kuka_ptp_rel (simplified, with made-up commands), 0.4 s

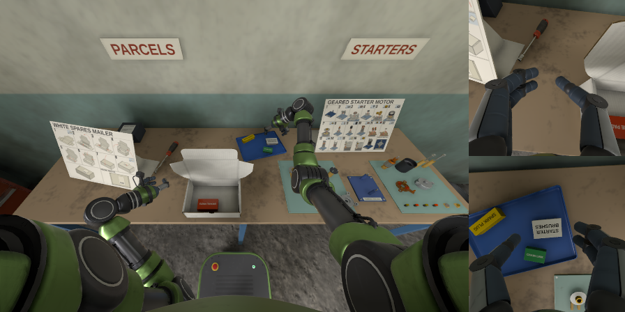R joints 8 46 61 43 -97 81, 771 -236 943, 29 1 -96, 6 -100 0, 84, tips 0 -51 145, 12 50 147, -12 50 147. L joints 45 -15 140 65 -106 58, 431 329 986, 78 4 -63, 3 -100 -2, 27, tips 0 23 145, 12 -21 146, -12 -22 146. Torso joints 592. Base. Head 0 53. Camera 108 0 1589, 61 0 -80, 0 -100 0

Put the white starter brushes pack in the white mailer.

R: PTP_REL {A1 -0.11, A2 -0.02, A3 -2.14, A4 -0.17, A5 1.66, A6 -1.38}
